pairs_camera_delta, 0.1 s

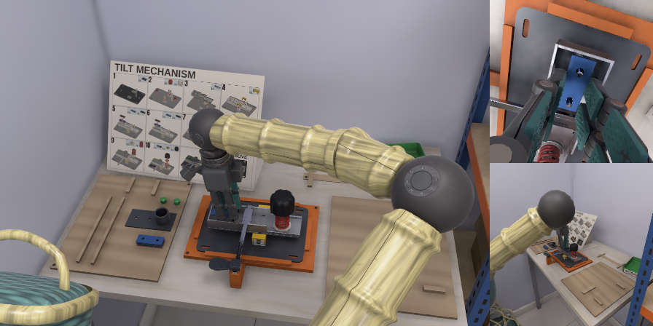R -39 104 1235, 15 76 63, 18 -65 74, 23. Camera 967, -4 -75 -66

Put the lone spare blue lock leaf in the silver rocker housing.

position x=+0 y=+4 z=+3 grip=-23
